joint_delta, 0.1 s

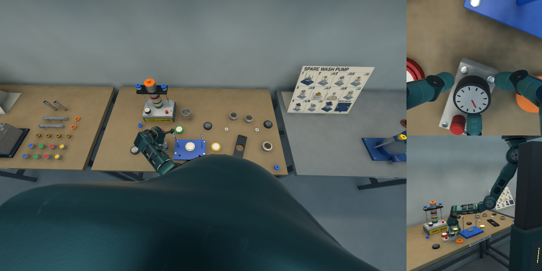R joints -60 21 62 -39 -60 -112, 367 367 43, 5 3 -100, -99 -9 -5, 53, tips 0 -35 153, 30 17 153, -30 17 153. Torso joints 811. Base. Camera 90 18 885, 43 13 -89, 29 -96 0

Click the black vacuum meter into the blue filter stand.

R500500500500500500493t500505500i496498500m504498500
